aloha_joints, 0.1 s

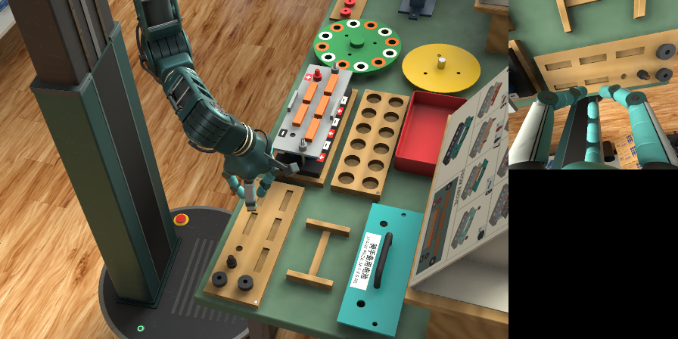R joints 56 -2 106 40 -107 92, 289 -193 92, -2 -1 -100, -73 -69 2, 22, tips 0 -20 152, 17 10 153, -17 10 153. Torso joints 803. Base. Camera 563 -1014 1114, -21 64 -74, 97 22 -8
[0.977, -0.027, 1.841, 0.704, -1.863, 1.603, 0.15, 0.000, -0.020, 0.152, 0.017, 0.010, 0.153, -0.017, 0.010, 0.153, 0.803, 0.000, 0.000, 0.000]

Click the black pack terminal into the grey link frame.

[1.087, 0.083, 1.682, 0.693, -1.893, 1.484, 0.15, 0.000, -0.019, 0.152, 0.017, 0.009, 0.152, -0.017, 0.010, 0.153, 0.803, 0.000, 0.000, 0.000]
